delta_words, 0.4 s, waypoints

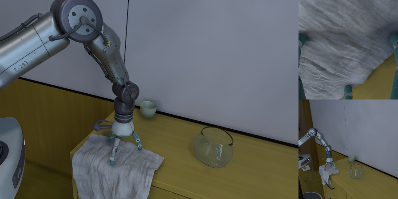R -48 426 487, 0 100 0, 28 0 96, 119, tips 0 -69 123, 60 35 123, -59 34 123. Camera 1180, 5 41 91, 99 -13 0

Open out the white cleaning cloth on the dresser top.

R down 3 away 2 tipaway 0t500501500i499499500m502499501
